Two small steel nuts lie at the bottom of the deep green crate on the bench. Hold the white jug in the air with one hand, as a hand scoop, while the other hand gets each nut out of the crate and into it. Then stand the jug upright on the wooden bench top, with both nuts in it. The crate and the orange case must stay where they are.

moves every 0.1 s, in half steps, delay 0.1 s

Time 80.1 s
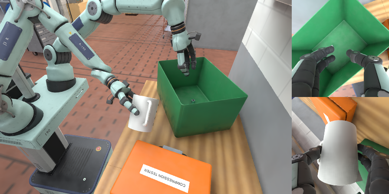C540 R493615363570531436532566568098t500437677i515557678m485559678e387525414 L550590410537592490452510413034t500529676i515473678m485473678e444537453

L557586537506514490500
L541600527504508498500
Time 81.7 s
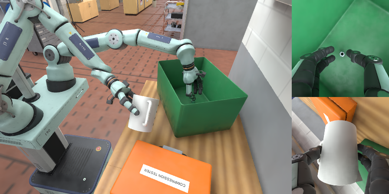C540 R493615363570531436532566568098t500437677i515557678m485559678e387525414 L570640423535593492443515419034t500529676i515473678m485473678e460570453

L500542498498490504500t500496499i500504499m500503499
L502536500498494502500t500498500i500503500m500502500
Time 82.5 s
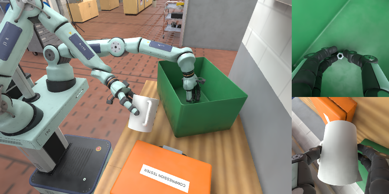C540 R493615363570531436532566568098t500437677i515557678m485559678e387525414 L570650423532594493448512416014t500519676i515482678m485482678e461579450

Lt500496498i500502498m500503498
Lt500496498i500502499m500504498
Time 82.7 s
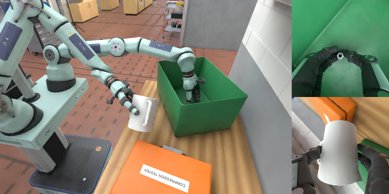C540 R493615363570531436532566568098t500437677i515557678m485559678e387525414 L570650423532594493448512416013t500519677i515484678m485482678e461579450

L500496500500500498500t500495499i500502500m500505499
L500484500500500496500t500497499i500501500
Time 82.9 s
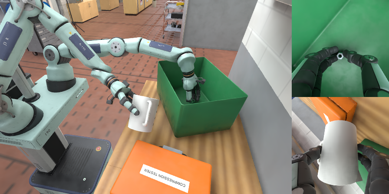C540 R493615363570531436532566568098t500437677i515557678m485559678e387525414 L570650423532594493448512416012t500518676i515485677m485482677e461579450

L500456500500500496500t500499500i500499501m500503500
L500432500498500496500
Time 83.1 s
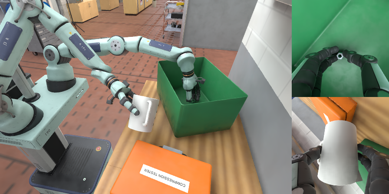C540 R493615363570531436532566568098t500437677i515557678m485559678e387525414 L570649423533594493448513416011t500518676i515486677m485482678e461577451

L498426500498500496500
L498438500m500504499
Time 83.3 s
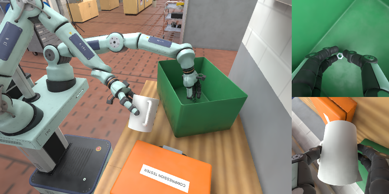C540 R493615363570531436532566568098t500437677i515557678m485559678e387525414 L570643423535593493448513416012t500518676i515486677m485482679e460572452

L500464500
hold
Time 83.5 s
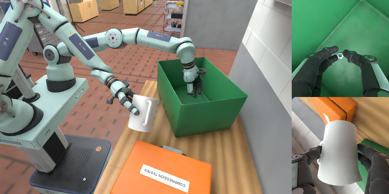C540 R493615363570531436532566567098t500437677i515557678m485559678e387525414 L570636423536593492448513415012t500518676i515485678m485482679e459568452

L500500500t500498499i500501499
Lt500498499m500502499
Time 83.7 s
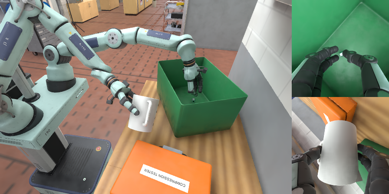C540 R493615363570531436532566568098t500437677i515557678m485559678e387525414 L570634423536593492448513416010t500517676i515485678m485485678e459569452

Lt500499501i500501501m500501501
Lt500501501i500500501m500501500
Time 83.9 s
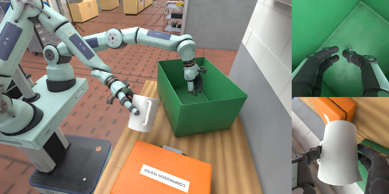C540 R493615363570531436532566568098t500437677i515557678m485559678e387525414 L570634423536593492448513416008t500516675i515486677m485486678e459569452

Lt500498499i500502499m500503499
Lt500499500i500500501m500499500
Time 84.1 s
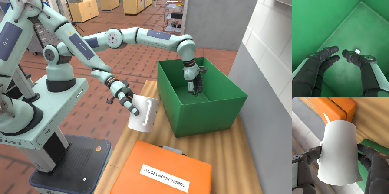C540 R493615363570531436532566568098t500437677i515557678m485559678e387525414 L570634423536593493448513416008t500516676i515486678m485486678e459569452

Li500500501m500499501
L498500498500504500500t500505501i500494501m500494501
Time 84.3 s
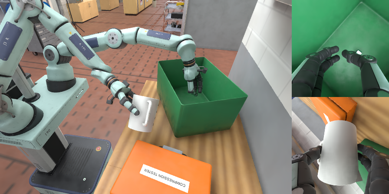C540 R493615363570531436532566568098t500437677i515557678m485559678e387525414 L570634423536593493448513416005t500515675i515487677m485488677e459569452

L496502494500510498500t500508501i500492500m500491501
L494504488500518498500t500511501i500489500m500489500
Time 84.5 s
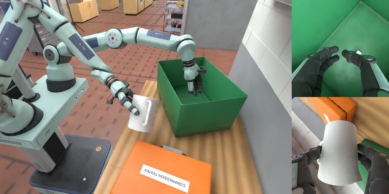C540 R493615363570531436532566568098t500437677i515557678m485559678e387525414 L570634423536593492447513416008t500516676i515485679m485485678e459568452

L492506484500528498500i500491500
L492508482500534496500t500505500e504494524
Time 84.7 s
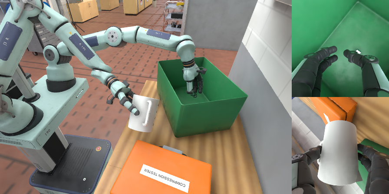C540 R493615363570531436532566568098t500437677i515557678m485559678e387525414 L569635421536593490443514419021t500523677i515479678m485479678e459567453

L492508482500536496500e501496528
L490508480500536498500m500499500
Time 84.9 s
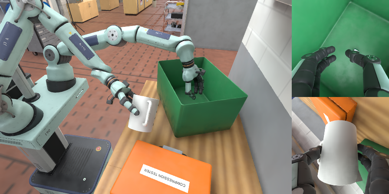C540 R493615363570531436532566568098t500437677i515557678m485559678e387525414 L568636419535592486433515427029t500527677i515475678m485475678e459566455

L490508480500536498500
L490510480500536498500
